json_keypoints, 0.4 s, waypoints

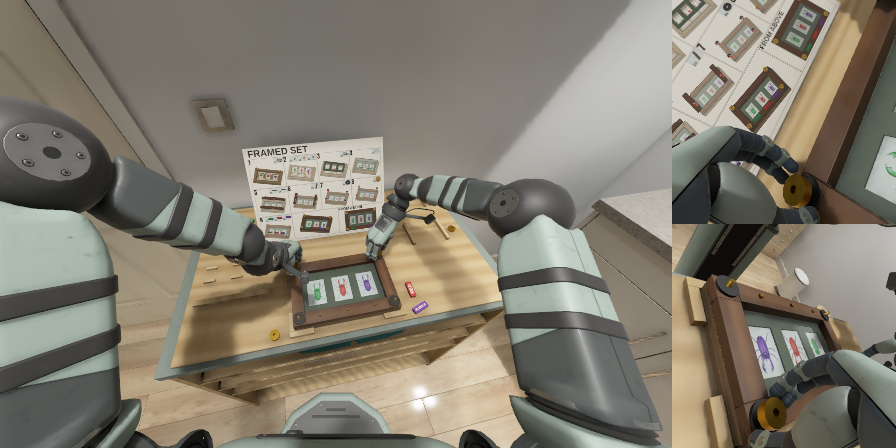R 518 -123 915, 0 0 -100, -68 73 1, 30, tips 13 18 105, 20 61 106, 5 61 105, -8 33 55. L 470 116 917, 0 1 -100, -98 19 0, 31, tips 12 -18 105, 20 -61 105, 6 -61 105, -8 -34 55. Base. Head 0 47. Camera 134 0 1449, 68 0 -73, 0 -100 0
{"right": {"points": [518.5, -123.4, 1034.9, 535.1, -141.3, 914.8, 500.8, -104.6, 915.1], "thumb": [12.6, 17.9, 104.6], "index": [19.9, 60.6, 105.8], "middle": [5.4, 60.8, 105.3], "ring": [-8.3, 33.3, 55.5]}, "left": {"points": [470.0, 114.8, 1036.8, 445.4, 120.4, 916.8, 495.0, 110.7, 916.8], "thumb": [12.5, -17.5, 104.5], "index": [20.2, -60.6, 105.2], "middle": [5.7, -60.9, 105.4], "ring": [-8.5, -33.9, 55.3]}, "base": [0.0, 0.0, 0.000], "head": [0.000, 0.822]}

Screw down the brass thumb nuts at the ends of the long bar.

{"right": {"points": [518.6, -122.8, 1034.8, 525.9, -131.8, 914.7, 509.7, -112.7, 914.9], "thumb": [12.7, 26.2, 104.7], "index": [20.0, 54.3, 105.0], "middle": [5.4, 52.3, 105.4], "ring": [-8.3, 33.3, 55.6]}, "left": {"points": [470.4, 115.1, 1035.4, 452.9, 120.2, 915.5, 488.0, 111.8, 915.4], "thumb": [12.6, -24.9, 104.5], "index": [20.3, -52.2, 105.3], "middle": [5.7, -51.4, 105.4], "ring": [-8.5, -34.2, 54.9]}}
